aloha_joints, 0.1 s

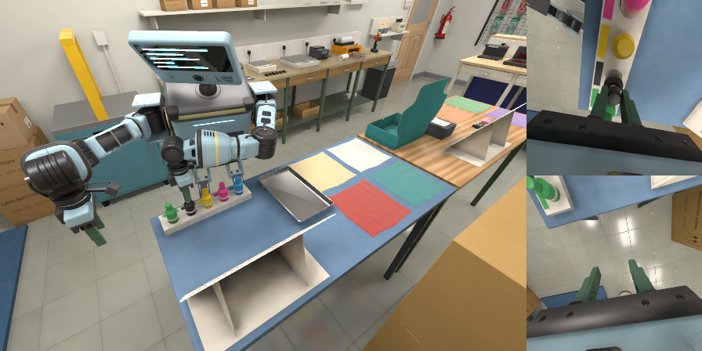R joints 117 42 -64 69 81 -115 -80, 593 -367 237, 0 1 -100, 97 26 0, 50. L joints 115 -13 -84 82 -92 96 20, 388 -156 123, 0 0 -100, 96 27 0, 22. Torso joints 409. Base. Camera 1089 -61 740, -75 22 -63, 29 96 -1
[2.011, -0.220, -1.459, 1.433, -1.609, 1.684, 0.354, 0.20, 2.048, 0.739, -1.111, 1.199, 1.407, -2.014, -1.402, 0.45, 0.409, 0.000, 0.000, 0.000]

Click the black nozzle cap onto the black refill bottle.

[2.005, -0.218, -1.465, 1.435, -1.615, 1.678, 0.354, 0.00, 2.048, 0.739, -1.111, 1.199, 1.407, -2.014, -1.402, 0.45, 0.409, 0.000, 0.000, 0.000]
